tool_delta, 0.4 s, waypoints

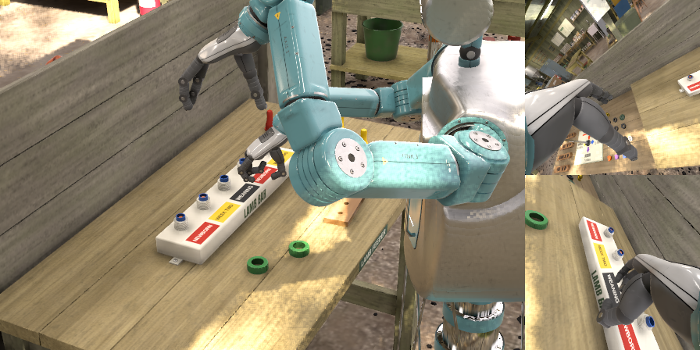R -23 1006 1781, -1 100 1, -97 -1 -25, 24, tips 17 20 106, 16 74 107, 6 44 74. L -74 557 1254, 0 100 0, 99 0 -16, 96, tips 15 12 123, 21 -106 124, 4 -106 125. Base. Camera 1087, -1 48 87, 100 2 0

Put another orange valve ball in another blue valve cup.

R503353516501501517501t500500500i500500500m500500500 L500500500500500500500
